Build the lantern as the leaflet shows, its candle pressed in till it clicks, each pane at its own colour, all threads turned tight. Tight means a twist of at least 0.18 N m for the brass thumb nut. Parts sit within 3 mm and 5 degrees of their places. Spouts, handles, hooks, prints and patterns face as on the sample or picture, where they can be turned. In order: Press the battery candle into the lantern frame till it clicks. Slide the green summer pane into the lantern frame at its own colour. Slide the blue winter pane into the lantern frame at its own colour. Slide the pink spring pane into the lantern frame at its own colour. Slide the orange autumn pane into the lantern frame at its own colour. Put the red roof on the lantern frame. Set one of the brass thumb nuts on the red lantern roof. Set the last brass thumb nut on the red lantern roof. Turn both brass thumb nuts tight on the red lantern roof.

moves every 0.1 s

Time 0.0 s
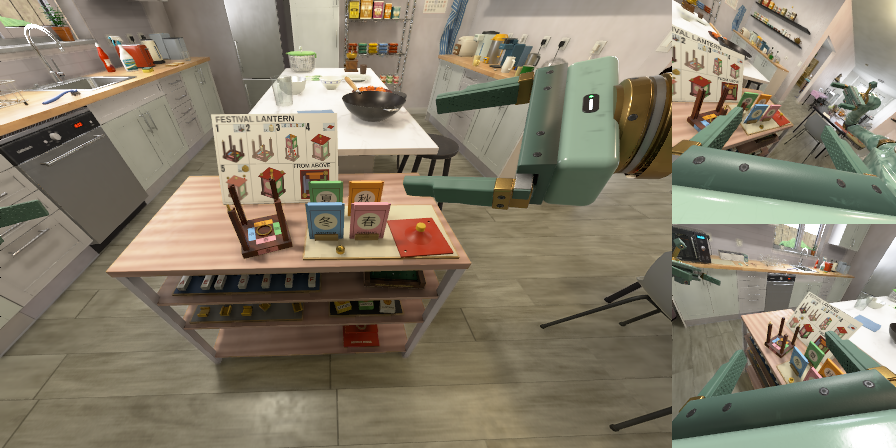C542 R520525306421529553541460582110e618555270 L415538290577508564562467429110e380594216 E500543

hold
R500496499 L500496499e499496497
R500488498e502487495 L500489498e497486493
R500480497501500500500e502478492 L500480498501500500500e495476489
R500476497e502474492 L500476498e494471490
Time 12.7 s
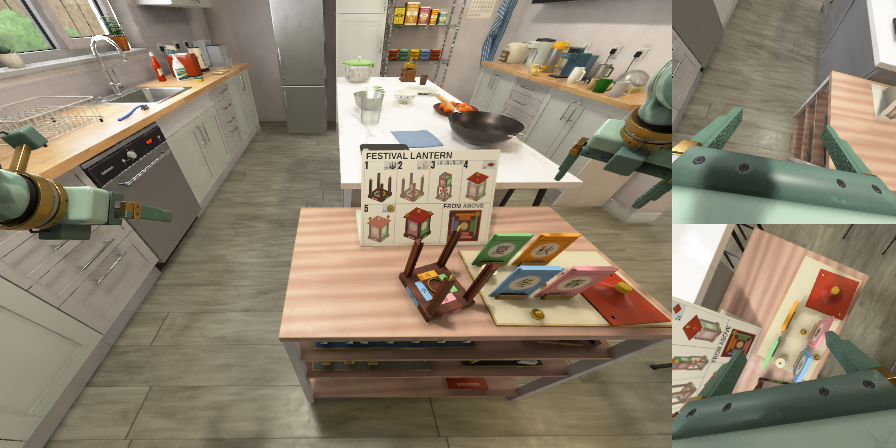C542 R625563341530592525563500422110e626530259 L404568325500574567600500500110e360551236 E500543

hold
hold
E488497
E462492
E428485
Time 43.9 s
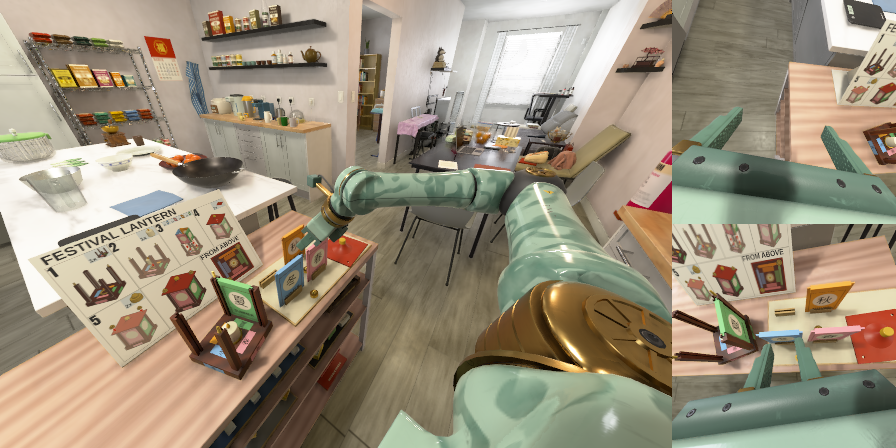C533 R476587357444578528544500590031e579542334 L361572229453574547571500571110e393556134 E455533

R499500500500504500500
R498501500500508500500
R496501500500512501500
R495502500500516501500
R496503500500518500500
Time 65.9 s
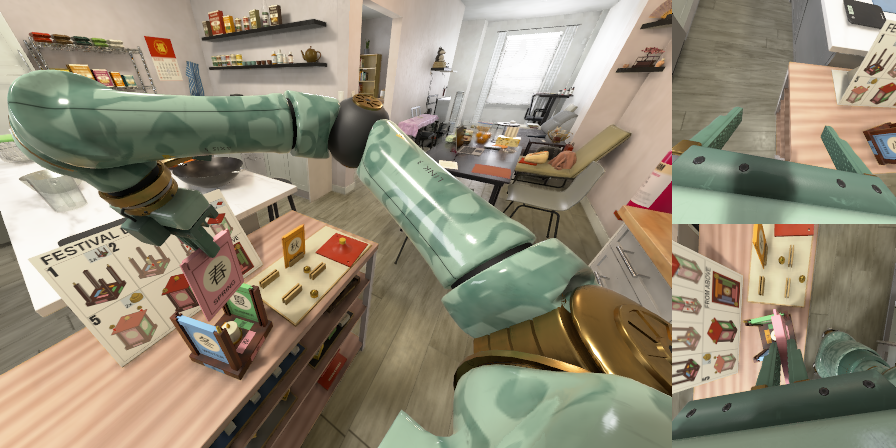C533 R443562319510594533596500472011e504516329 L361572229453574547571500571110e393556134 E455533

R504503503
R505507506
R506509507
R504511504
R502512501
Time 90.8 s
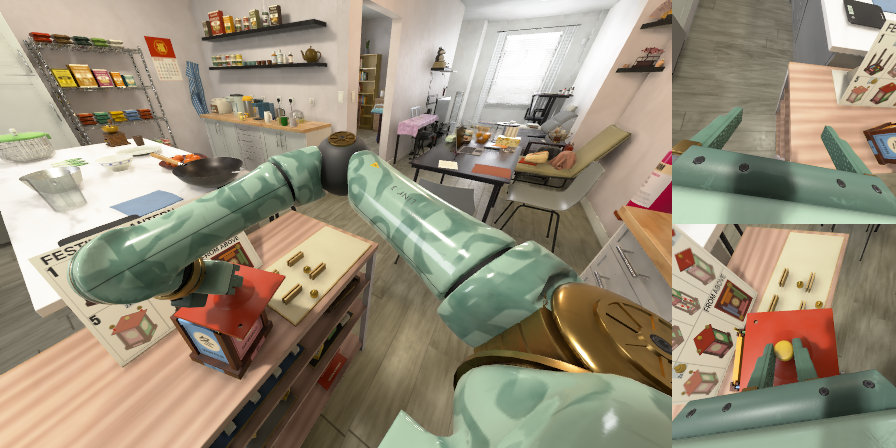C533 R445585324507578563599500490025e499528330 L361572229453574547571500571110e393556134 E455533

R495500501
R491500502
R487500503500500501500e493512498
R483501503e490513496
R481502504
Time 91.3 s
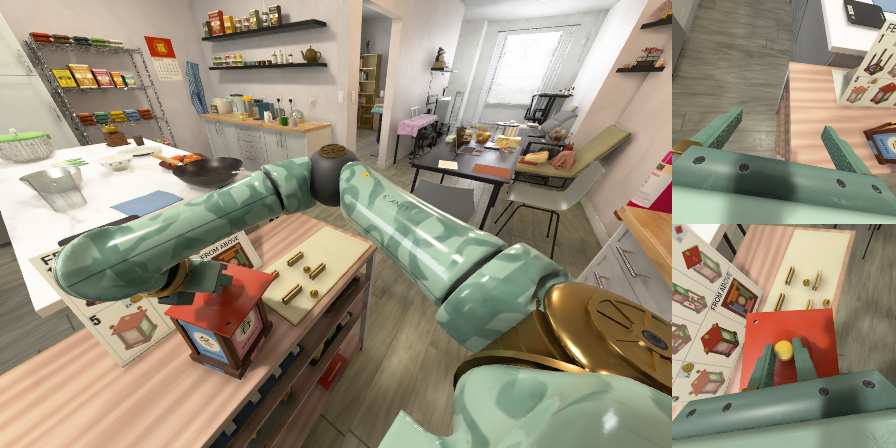C533 R438586326507578562599500489025e496532329 L361572229453574547571500571110e393556134 E455533

R482502504500499501500
R485502503
R491503502
R495504501500500500500
R498505500
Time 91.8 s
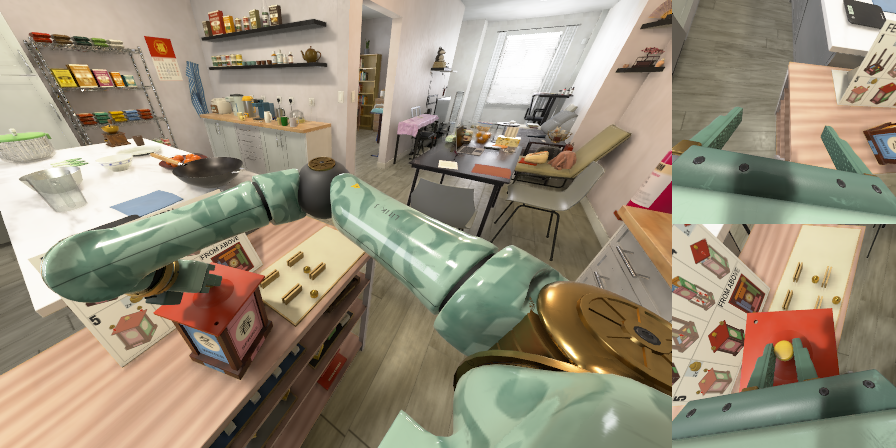C533 R432588327506578562599501490025e492536327 L361572229453574547571500571110e393556134 E455533

R500505500
R501504499
R501502500
hold
hold
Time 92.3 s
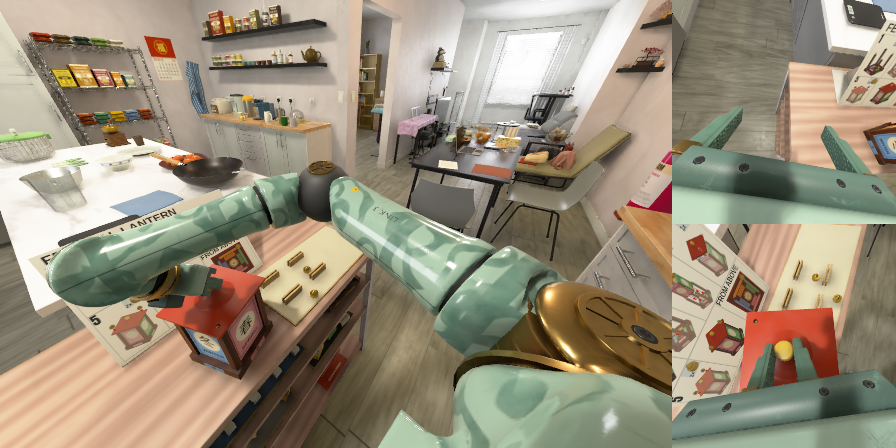C533 R432590327506578562599501490025e492538327 L361572229453574547571500571110e393556134 E455533

R500501500
R500503500
R501505499
R501506499
R501506500
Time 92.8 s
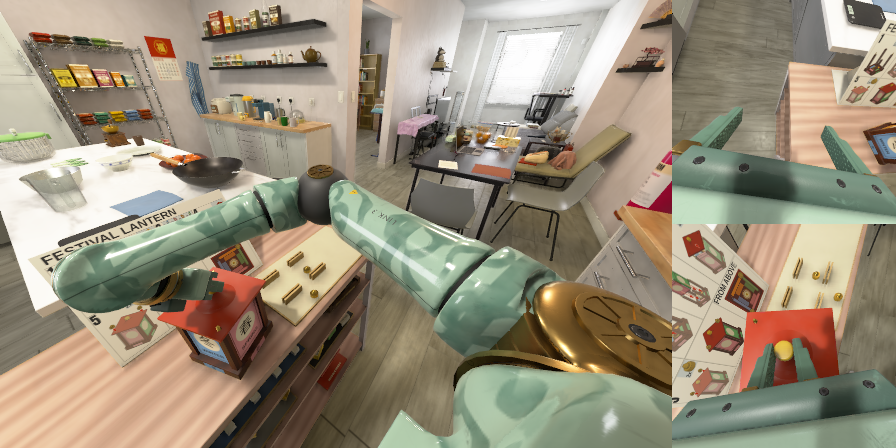C533 R432593327506578562599501490025e492539327 L361572229453574547571500571110e393556134 E455533

R500504500
R500502500
hold
hold
R500502500500500500519
hold
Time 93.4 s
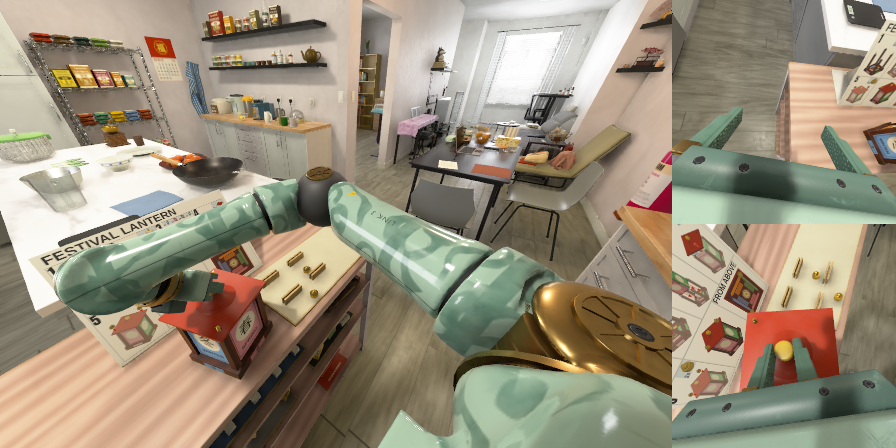C533 R431593327506578562599501490028e491540327 L361572229453574547571500571110e393556135 E455533

hold
hold
R501499499
hold
hold
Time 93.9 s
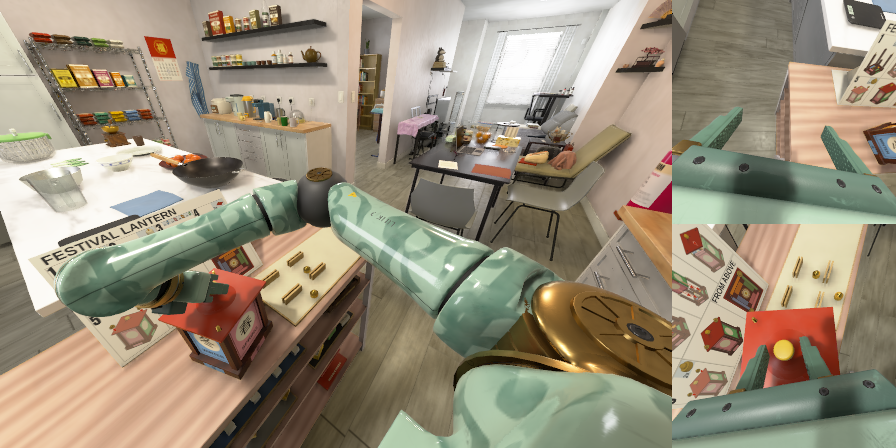C533 R431594327506578562599501490044e491540327 L361572229453574547571500571110e393556134 E455533

hold
R501492500
R501485501
R504480505499498500500
R508479513498494500500
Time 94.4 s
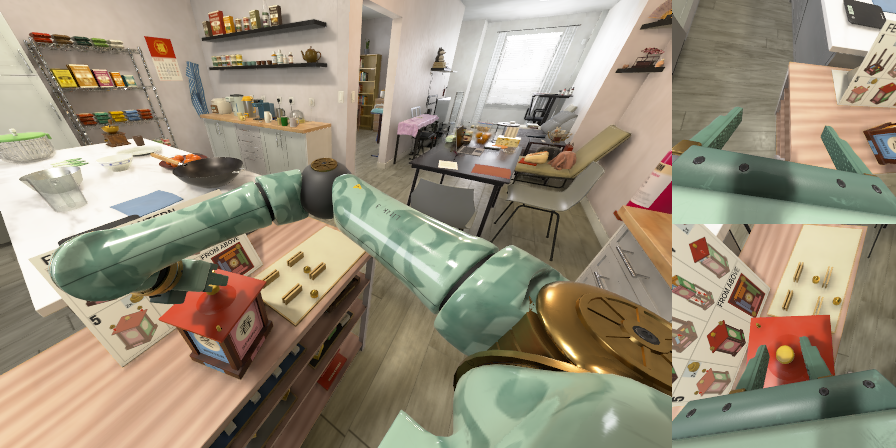C533 R433587329504578562600500492044e493537328 L361572229453574547571500571110e393556135 E455533

R516486526497489499500
R523495537496485498500e545522528
R527501543495483498500
R527501544495483498500
R527501543495482498500
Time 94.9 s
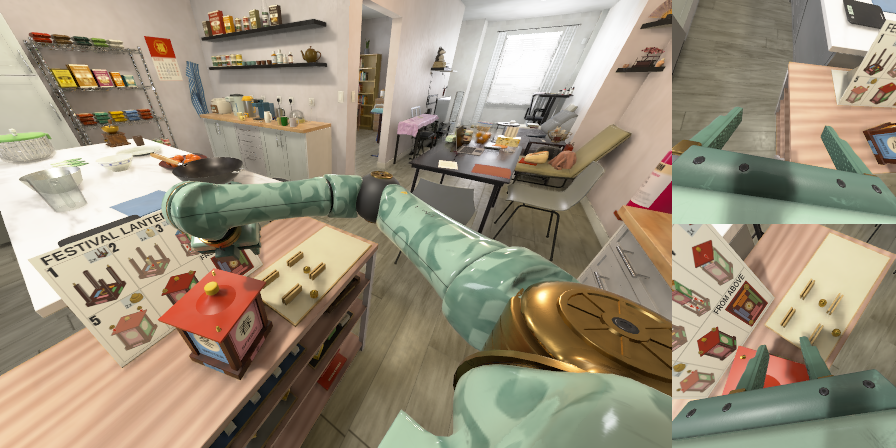C533 R444585349490584554598498521044e516546340 L361573229453574548571500571110e393556134 E455533

R526501542496482498500
R527503541496482498500
R527506541496483498500
R525513539496483498500
R523521536496484498500
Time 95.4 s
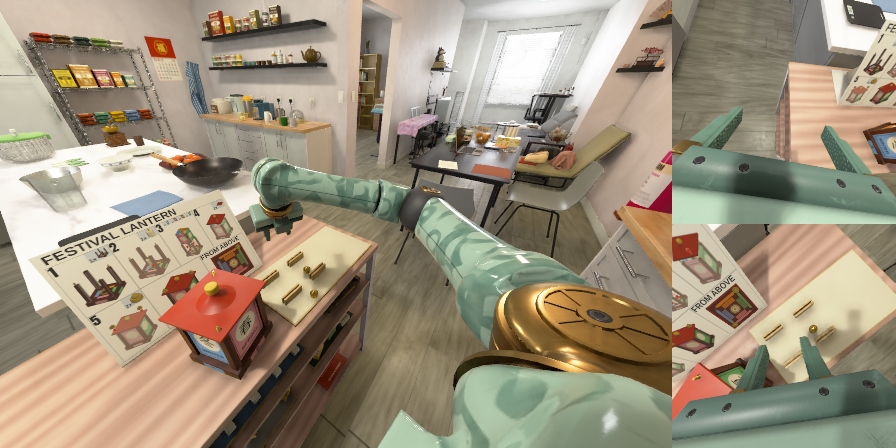C533 R458590371478588542586498550044e539555344 L361572229453574548571500571110e393556134 E455533

R521530531496486499500
R518537526497489499500
R515542522498491499500
R512545518499492499500
R510543515499493500500
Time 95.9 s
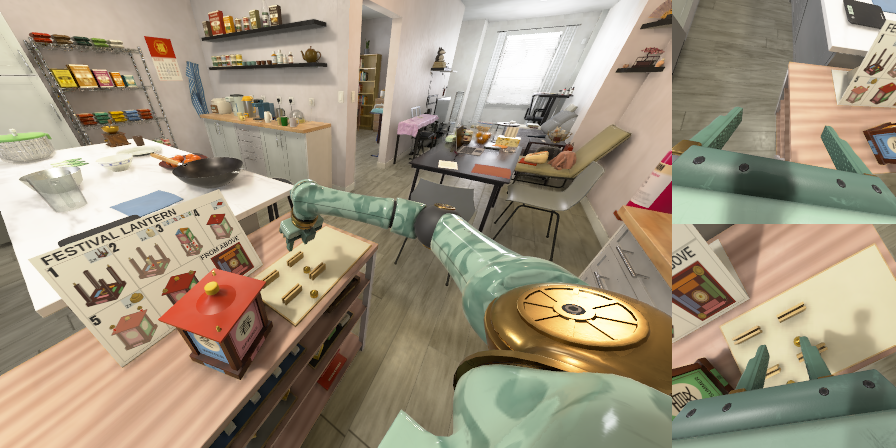C533 R465609383473590533577499564044e549564342 L361573229453574547571500571110e393556134 E455533

R509539513499493500500
R508532510499495499500
R506525507499496499500
R504516505
R503509503500499500500
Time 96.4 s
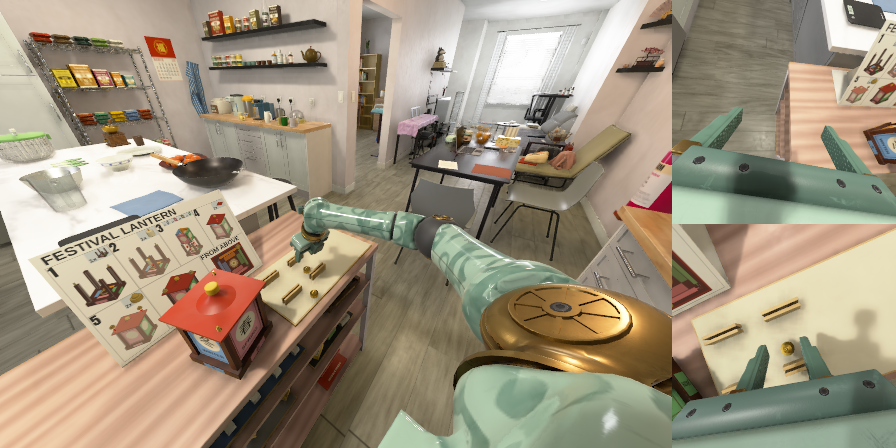C533 R469625388471591529571500571044e549569340 L361573229453574547571500571110e393556134 E455533

R501503501500499500500
R500501500
hold
hold
hold
R500505499500500500497
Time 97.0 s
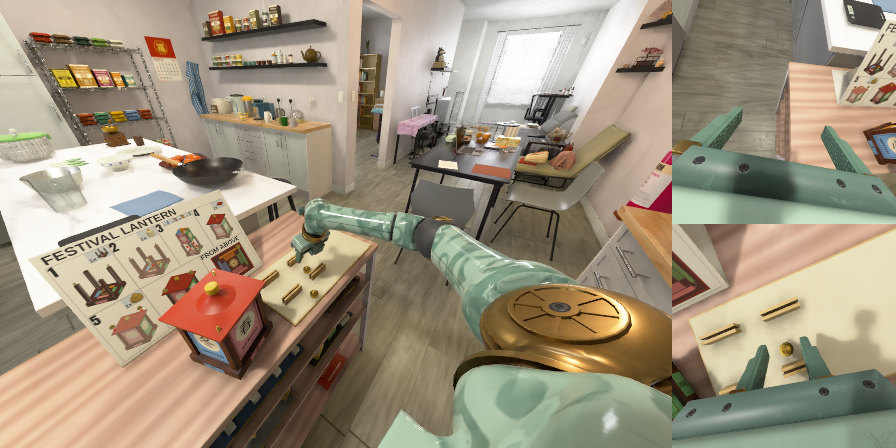C533 R469626389471591529570500571044e549570340 L361573229453574547571500571110e393556134 E455533

R499512499500500500494
R499520499
R499523499
R500521500
R501517500
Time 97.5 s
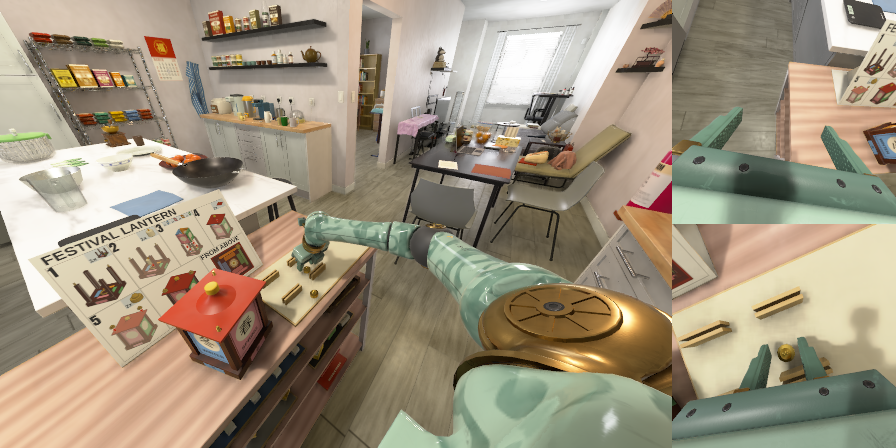C533 R469636389471591528570500571038e547574338 L361573229453574547571500571110e393556134 E455533

R500512499
R500507499
R500503500
hold
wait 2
R501500500500500500483
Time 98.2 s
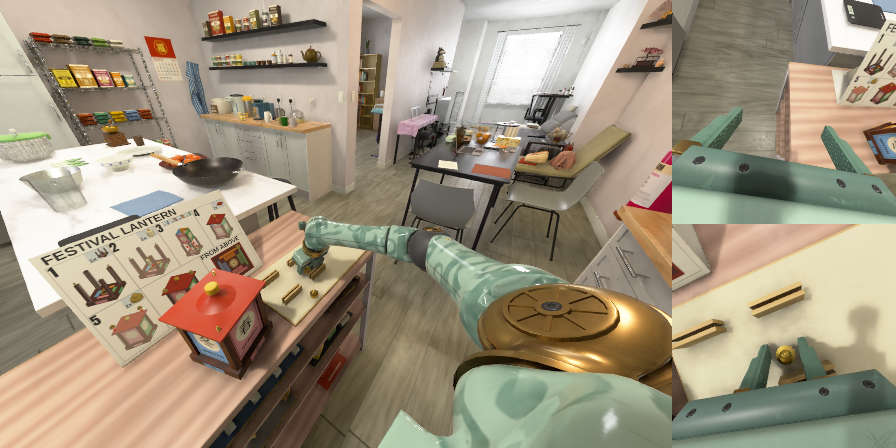C533 R468639388471591528570500571038e546575338 L361573229453574547571500571110e393556134 E455533

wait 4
R500499500500500500496
hold
hold
hold
R500494499
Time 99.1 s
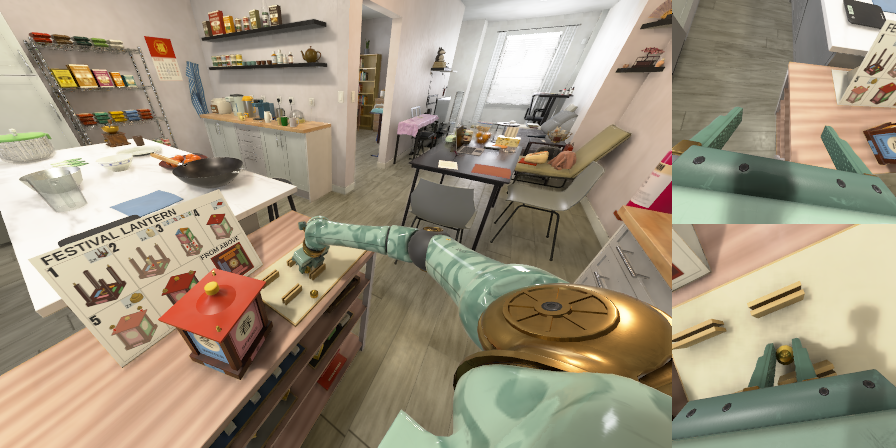C533 R468639389471591528570500571024e546575338 L361573229453574547571500571110e393556134 E455533

R500487499
R500475499
R500465498
R498457495
R497454490500498500500
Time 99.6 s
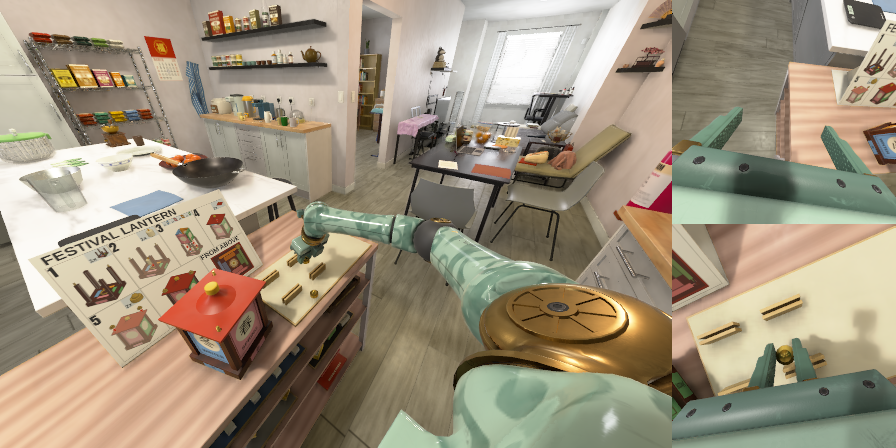C533 R468625387471591529570500571024e549570340 L361573229453574547571500571110e393556134 E455533

R495452484500497500500
R494451480499496500500
R493451478499496500500
R493451477499495500500
R492455473499494500500
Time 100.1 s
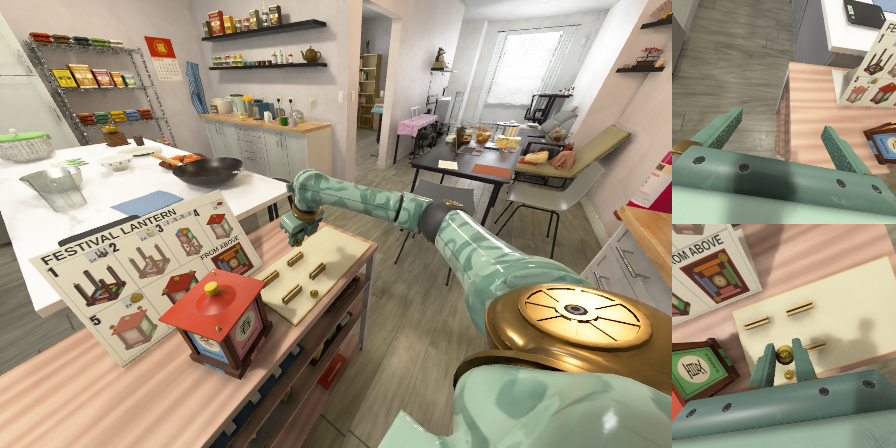C533 R465600377469591527565500576024e551560342 L361573229453574547571500571110e393556134 E455533

R490460469500494500500e497481504
R488469461500493500500
R486477455499491500500
R485485450499490500500
R484492448499490500500
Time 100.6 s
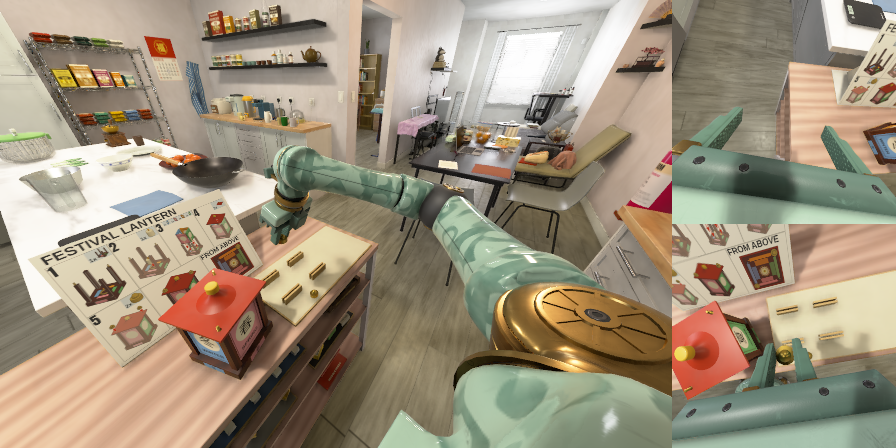C533 R459584357466591522554500584024e548553343 L361572229453574547571500571110e393556134 E455533

R483496447499489500500
R484498447500489500500
R484499446500489500500
R484499447499490500500
R485501448499490500500
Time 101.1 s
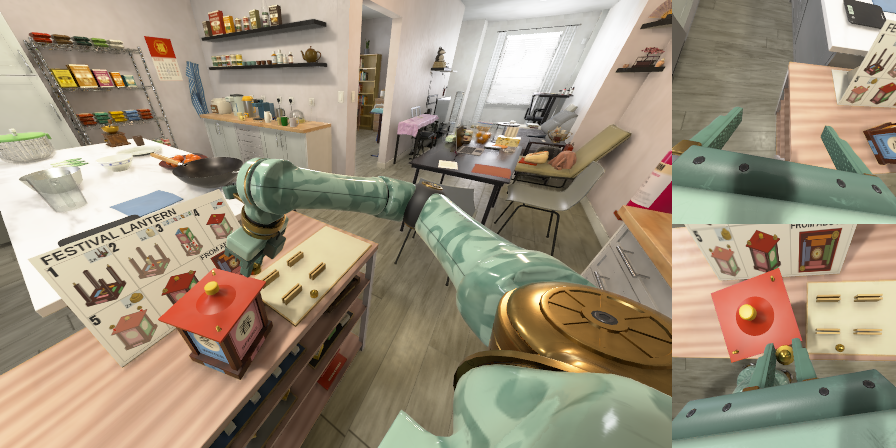C533 R451583329462591515537500593024e538553344 L361572229453574547571500571110e393556134 E455533

R485502450500490500500
R487507459500492500500
R489513469499495500500
R492519480
R494520488
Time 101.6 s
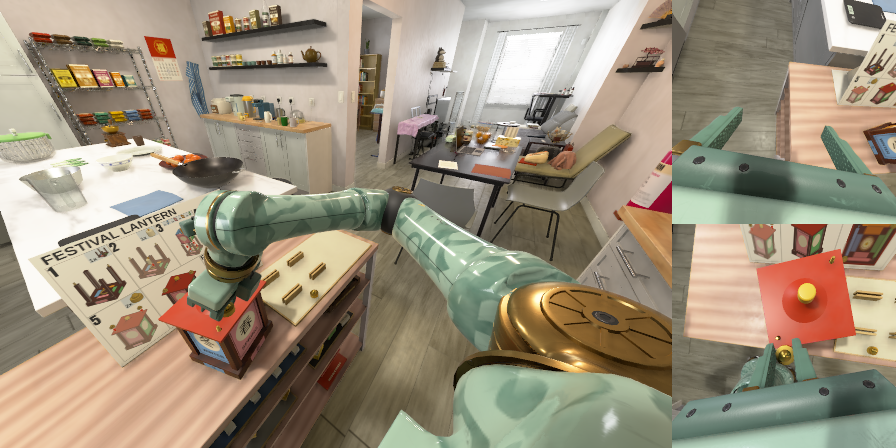C533 R445589309461591510525500597024e525555342 L361572229453574547571500571110e393556134 E455533

R496516493
R498510495
hold
R500501499
hold
hold
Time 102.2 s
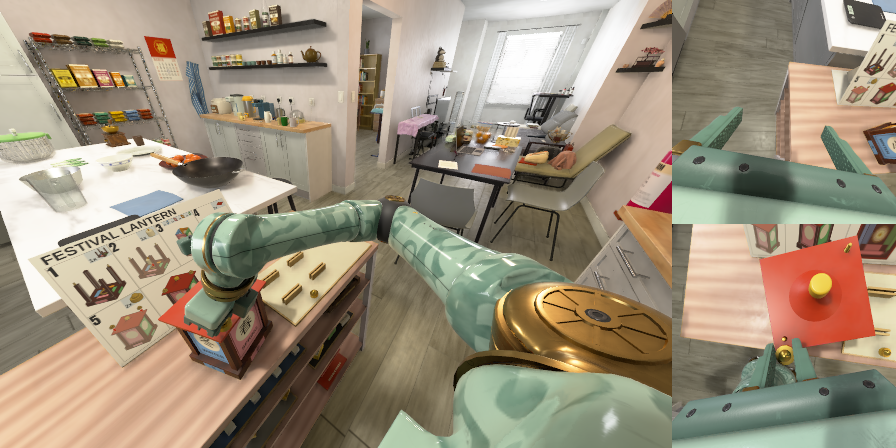C533 R443594307461591510525500597024e524559341 L361572229453574547571500571110e393556134 E455533

hold
R500499501
R498499501
R496499501
R494499501
R493500502
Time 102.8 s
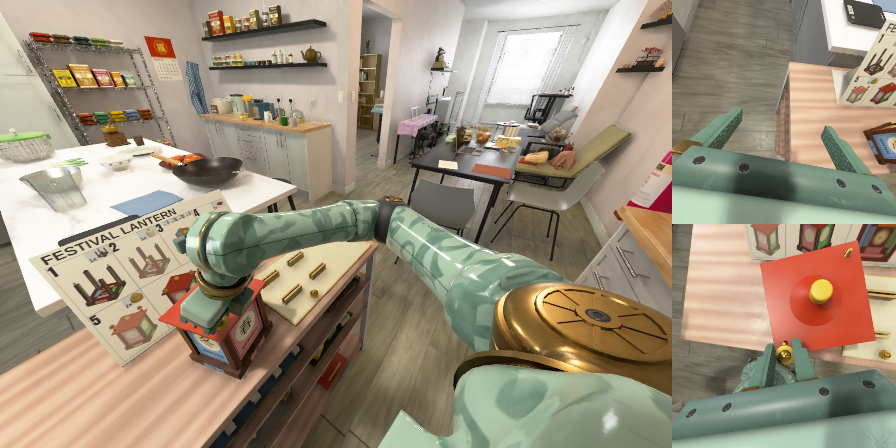C533 R442594307461591510525500597024e523559341 L361572229453574547571500571110e393556134 E455533

R492500502
R493501502
R495501501
R498503500
R500504500
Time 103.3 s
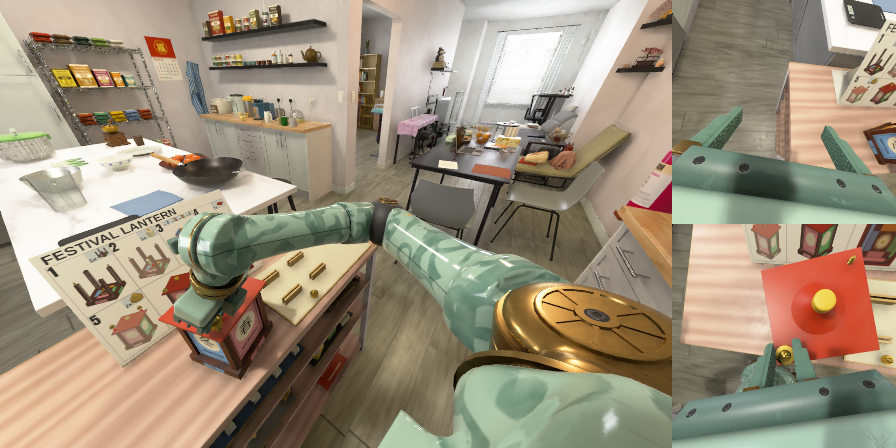C533 R439595308461591510525500597024e520560340 L361572229453574547571500571110e393556134 E455533

R500504500
R500504500
R501503500501500500500
R500503500
R500501500
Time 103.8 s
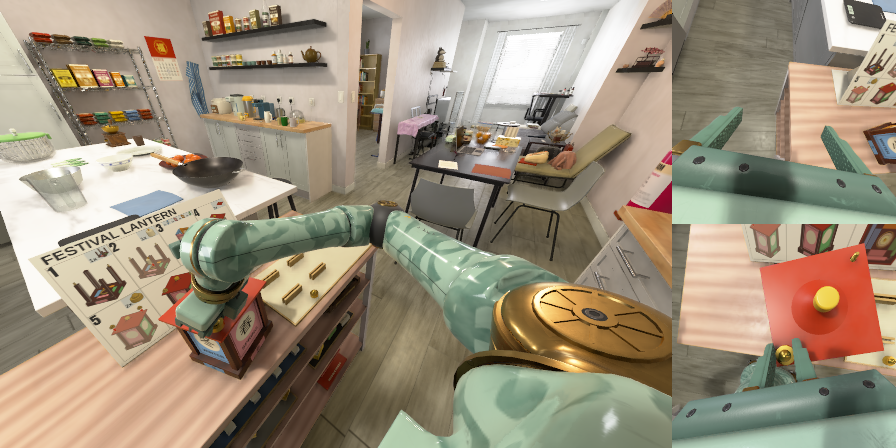C533 R438597308461591510525500597024e521561340 L361572229453574547571500571110e393556134 E455533

hold
hold
R500501500
R500503500
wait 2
R500500501
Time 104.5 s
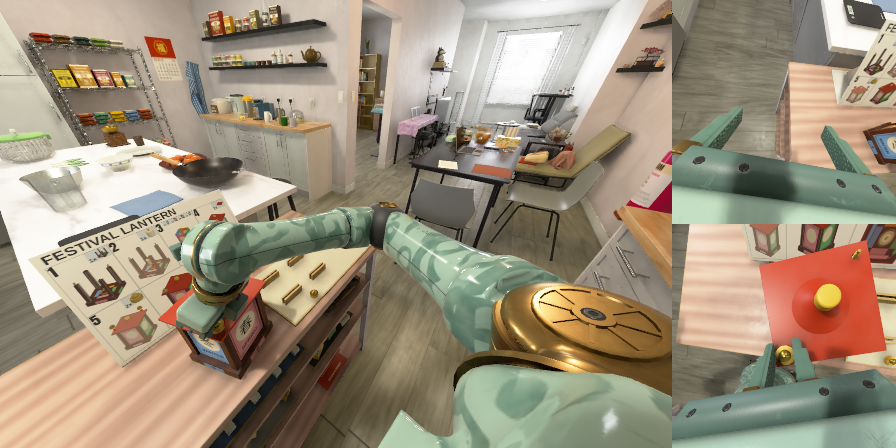C533 R438598308461591510525500597024e521562340 L361572229453574547571500571110e393556135 E455533

hold
R500500501500500500517
hold
hold
hold
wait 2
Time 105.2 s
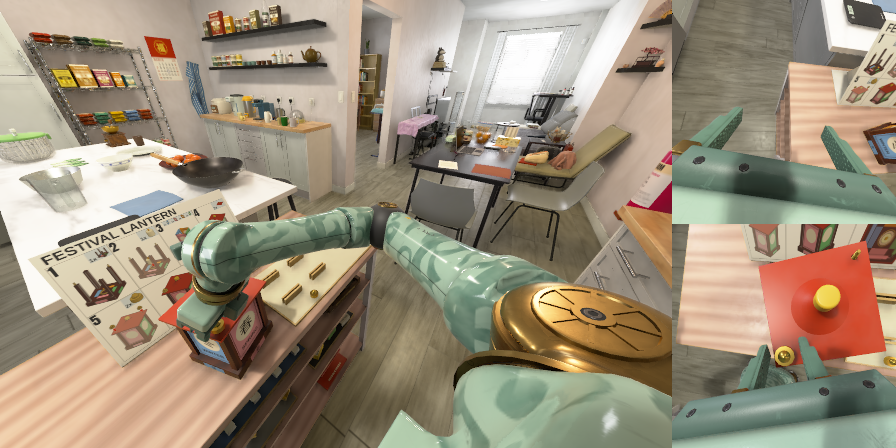C533 R438598308461591510525500597041e521562340 L361572229453574547571500571110e393556134 E455533

R501496500
R501490499
R500481499
R500474500
R502471503500502500500
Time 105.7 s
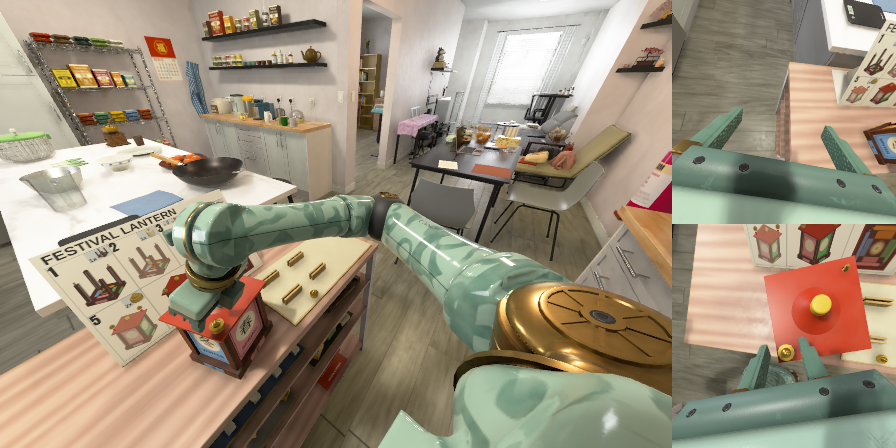C533 R438591308461591510525500597041e520557341 L361572229453574547571500571110e393556134 E455533

R506474508501504501500
R513485518502509502500
R520497528503515503500
R523502533503518503500
R524502533503518503503
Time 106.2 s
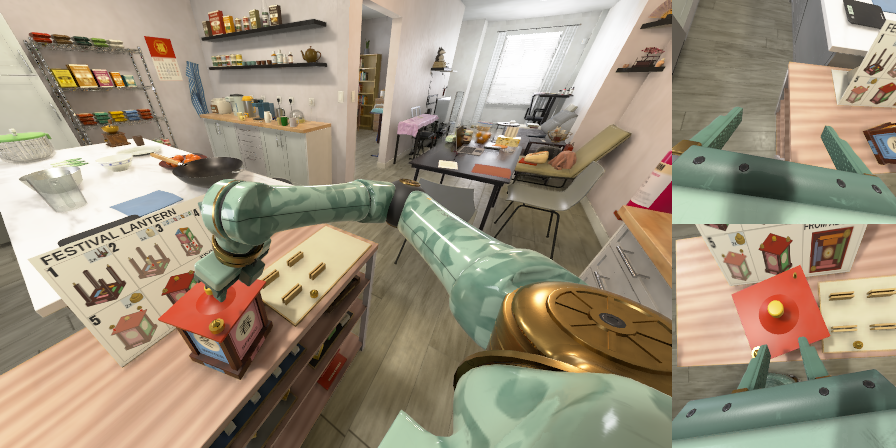C533 R447585321460589523547498588043e529551343 L361572229453574547571500571110e393556134 E455533

R525501533504518503500
R525500533504518503500
R525499534504518503500
R525499534503519503500
R525500533503519503500
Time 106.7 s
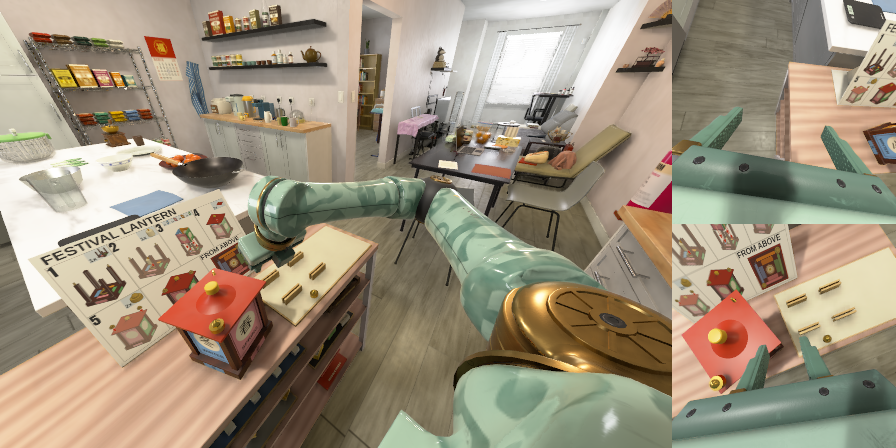C533 R459585337465585540572497570044e543550344 L361572229453574548571500571110e393556134 E455533

R525503532504518503500
R524509531504517503500
R522516529503516503500
R519526525503513502500
R516537520503511501500
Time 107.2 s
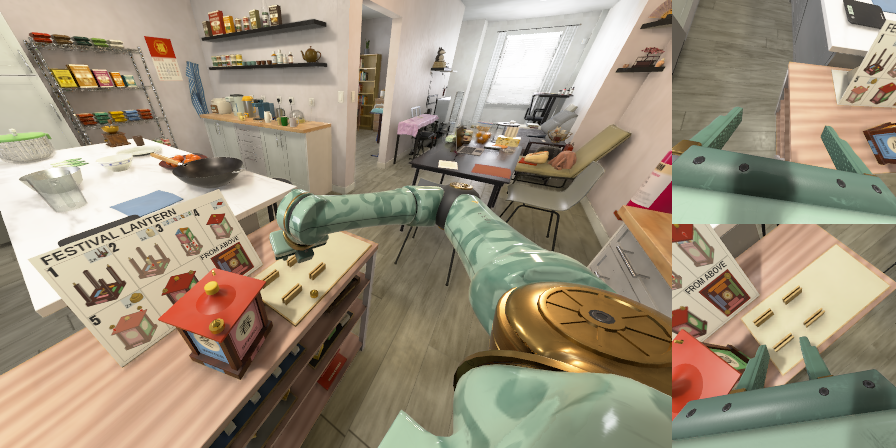C533 R471594354476580554590498544044e554553343 L361572229453574547571500571110e393556134 E455533

R513545516502509501500
R512548514502508502500
R511546512502507502500
R510542511502507501500
R508534509501505501500
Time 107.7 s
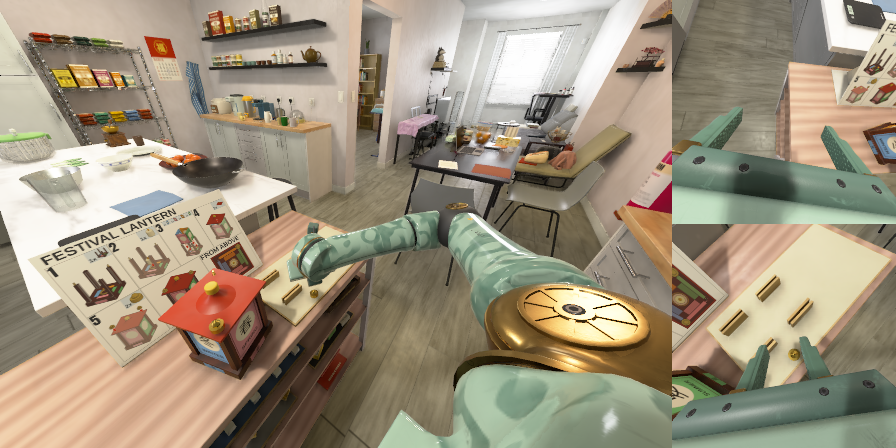C533 R476616361481578559595499531044e557563340 L361572229453574547571500571110e393556134 E455533

R506526507501504501500
R505517504
R503511502500502500500
hold
R500501500
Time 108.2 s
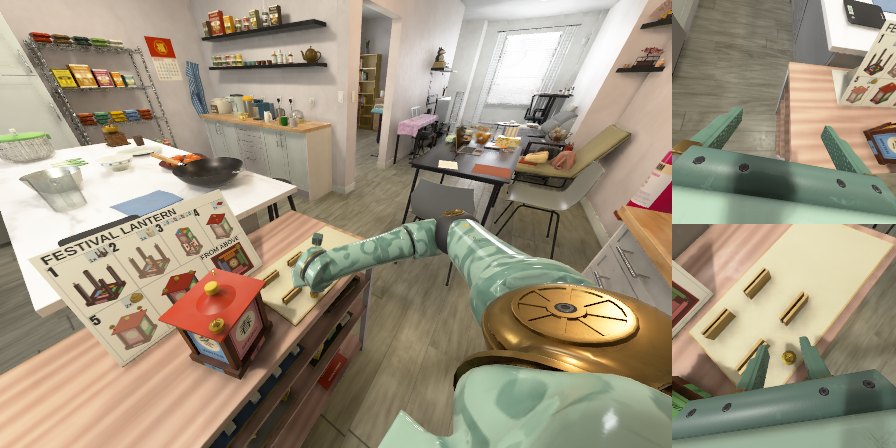C533 R478625363484578560596500526044e557566339 L361572229453574547571500571110e393556134 E455533

hold
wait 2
R501506499501500501497
R501513499
R501519498500499500497
R500522498500499500500
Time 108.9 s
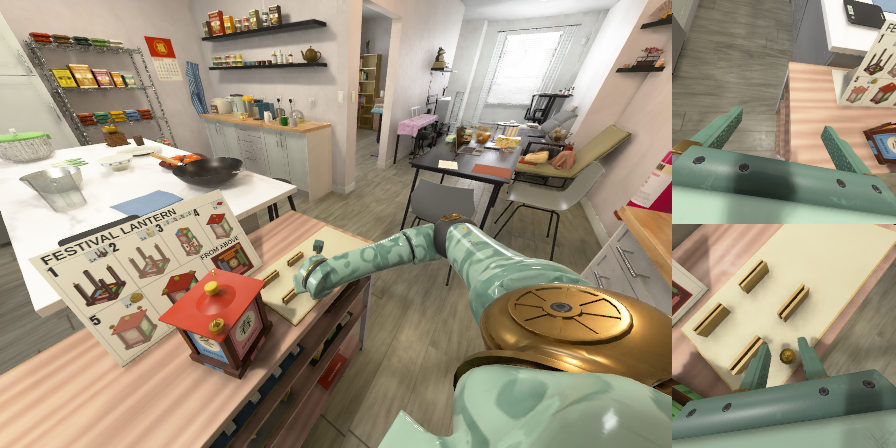C533 R478630363483578561596500527039e557568339 L361572229453574547571500571110e393556134 E455533

R500522498
R500518499
R501511500
R500506500
R500503499
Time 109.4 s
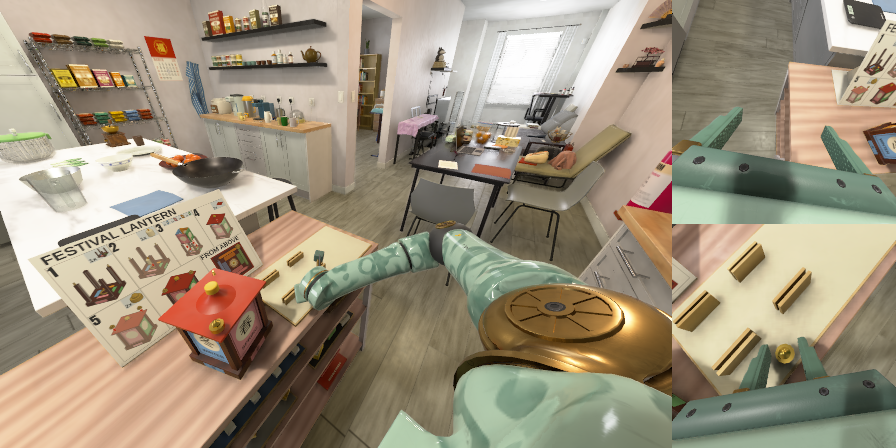C533 R478638363483577561596500527039e556572338 L361572229453574547571500571110e393556134 E455533

hold
hold
hold
R501500500500500500482
hold
hold
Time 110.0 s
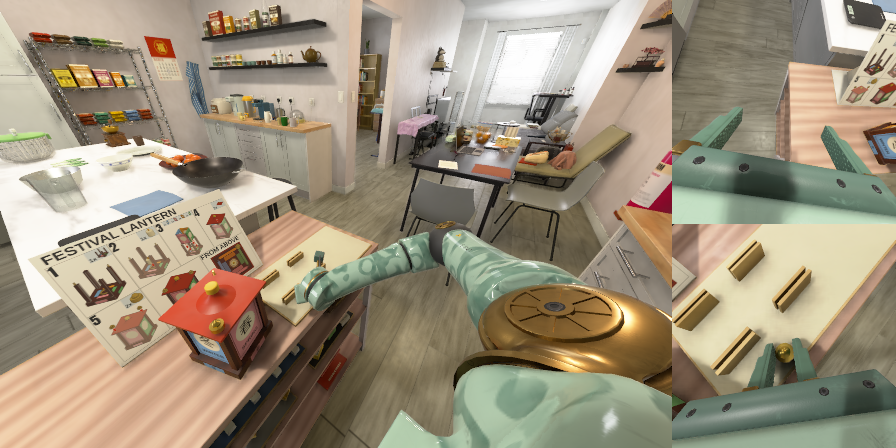C533 R478638363483577561596500527025e556572338 L361572229453574547571500571110e393556134 E455533

R500499500
hold
R500499500500500500496
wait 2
R500494500
R500486500
R500474499
R499463499
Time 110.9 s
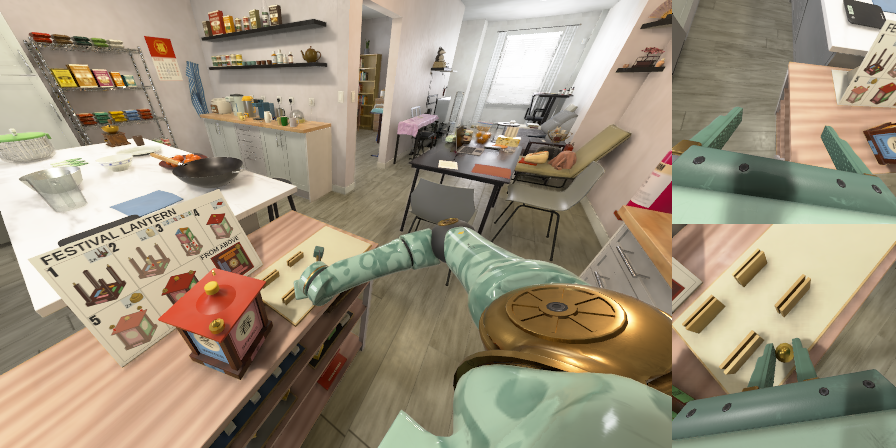C533 R478633363483577561596500527025e557570338 L361572229453574547571500571110e393556134 E455533

R496454499500498500500
R492449498500495500500
R489447497500493500500
R486447496500492500500
R485446496500492500500
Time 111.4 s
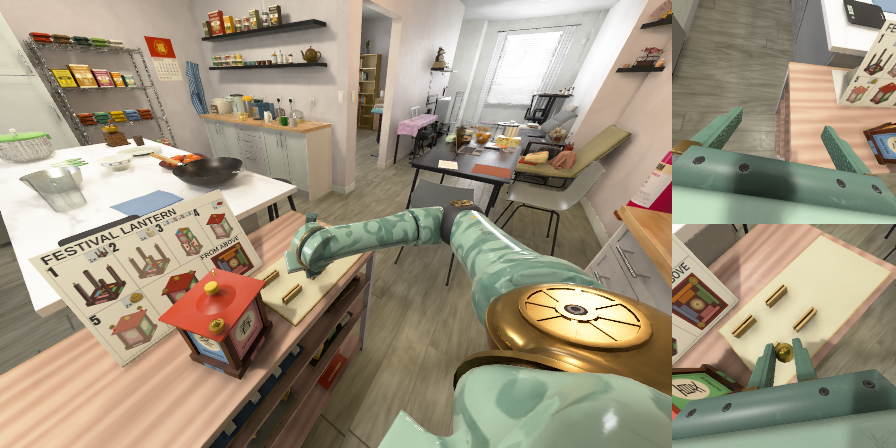C533 R475609362478577559594500535025e558560341 L361572229453574547571500571110e393556134 E455533

R484447496500492500500
R482453495500490500500
R479462493500487500500
R474475492500484500500
R470485491500483500500
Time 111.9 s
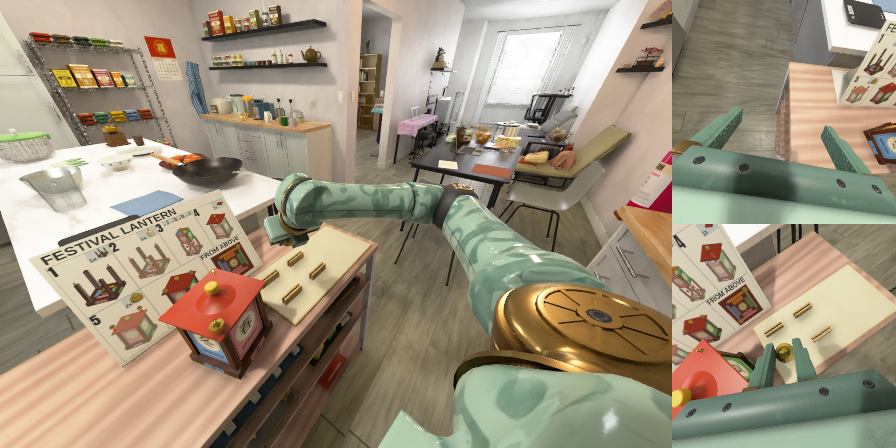C533 R463584358465578553583500555025e553553343 L361572229453574547571500571110e393556134 E455533

R468493490500481500500e486499502
R468497490500481501500
R469498490500481501500
R469499489500480501500
R469500489500480500500
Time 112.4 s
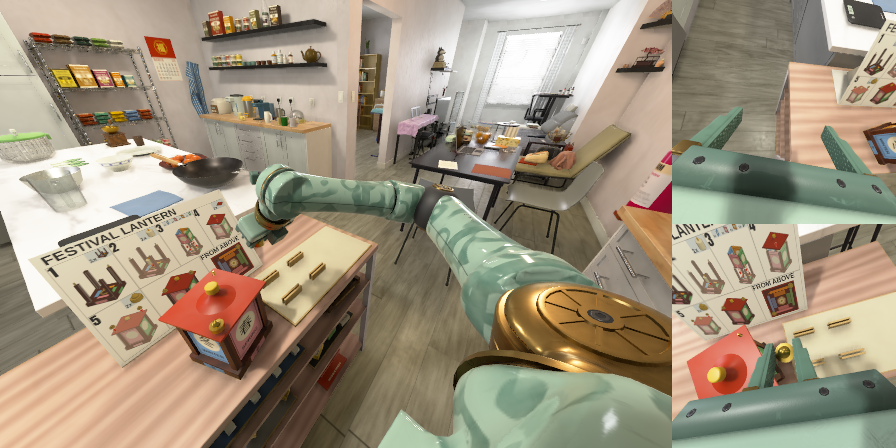C533 R448582353451578540562500578025e544554344 L361573229453574547571500571110e393556134 E455533

R469501489500481500500
R469501489499481501500
R471502488499482501500
R476506489500485500500
R481512489501490500500
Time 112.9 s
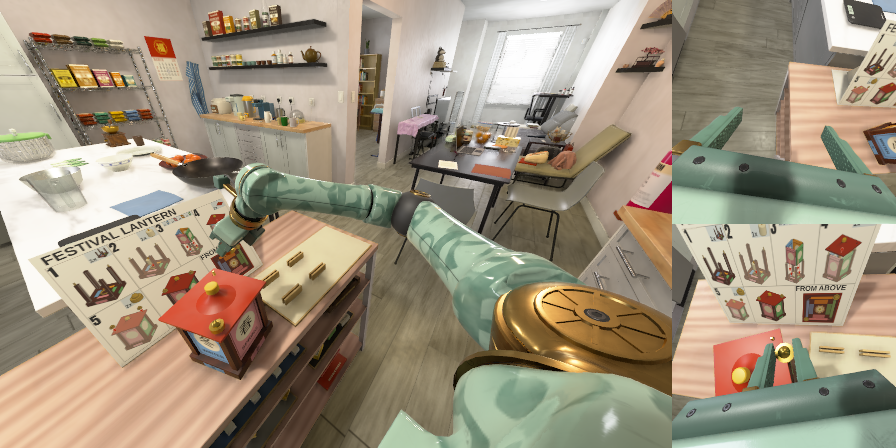C533 R431584347440578519530500595025e534557343 L361573229453574547571500571110e393556134 E455533

R487518489500495501500
R492521490500498501500
R496517493
R498511495
R499506497
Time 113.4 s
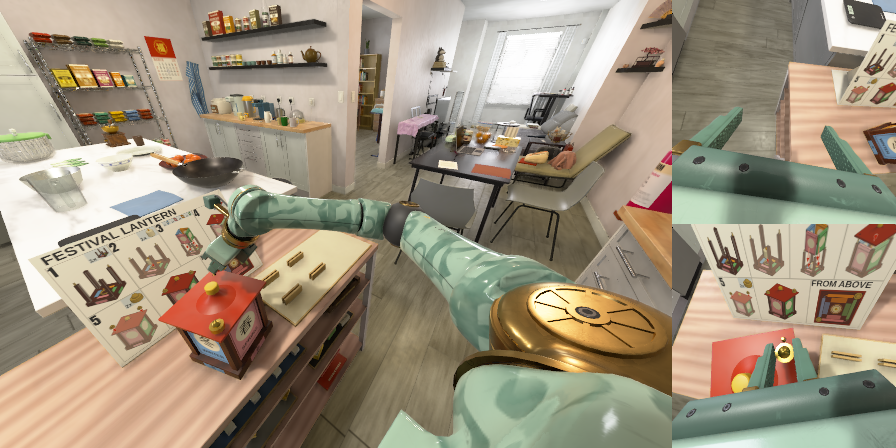C533 R426593342439577516525500597025e531562342 L361573229453574547571500571110e393556134 E455533

hold
hold
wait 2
R500499500
R498499501
R495499501
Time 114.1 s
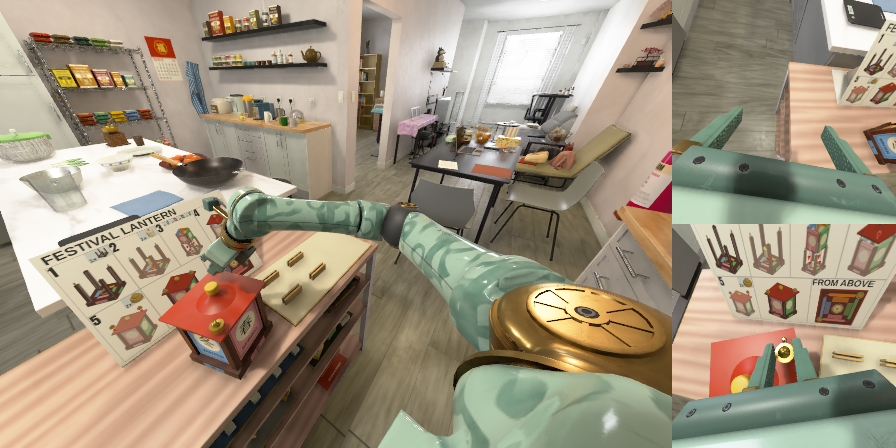C533 R426593343439578516525500597025e530563342 L361573229453574547571500571110e393556134 E455533

R493499501
R492500502
R491501503
R491501502
R493501502
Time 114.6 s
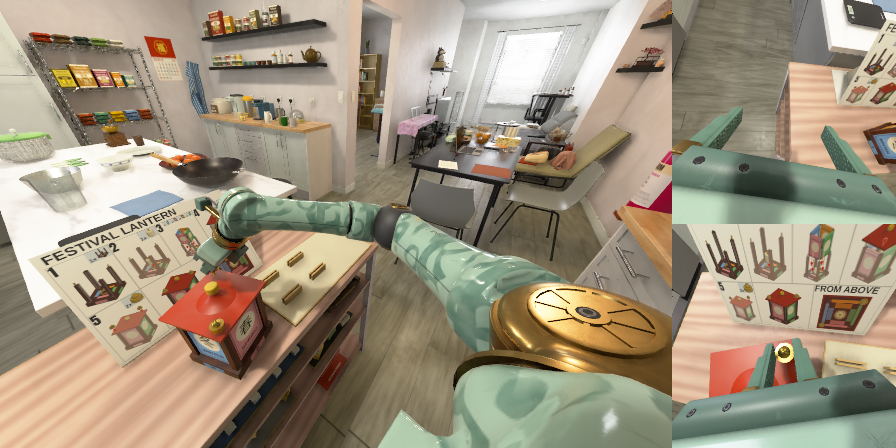C533 R421594344439578516525500597025e526563341 L361573229453574547571500571110e393556134 E455533

R496502501
R499504500
R501505500
R501505500
R500503500
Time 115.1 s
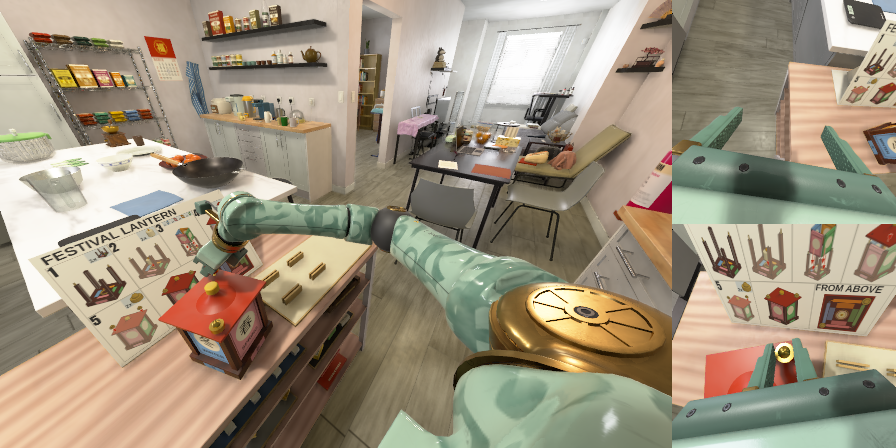C533 R420596344439578516525500597025e525564340 L361573229453574547571500571110e393556134 E455533

R500502500
hold
hold
hold
R501501500
R501502500
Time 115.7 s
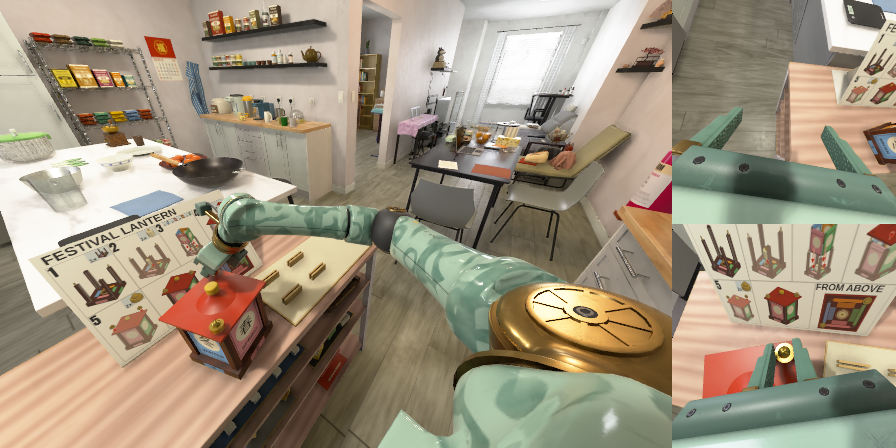C533 R420597344439577516525500597024e525565340 L361573229453574547571500571110e393556134 E455533

R501502500
hold
hold
R500501500500500499516
hold
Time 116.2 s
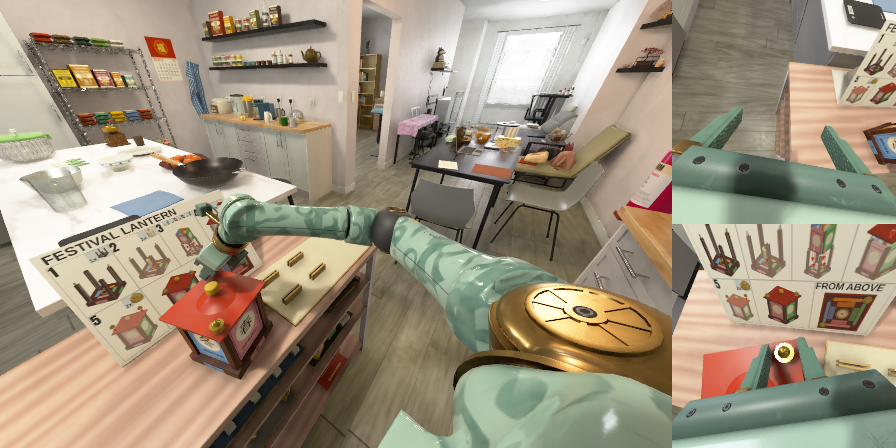C533 R420597344439578516525500597037e525565340 L361573229453574547571500571110e393556135 E455533

hold
hold
R501499499
hold
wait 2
R500495500 L504500503500498499500
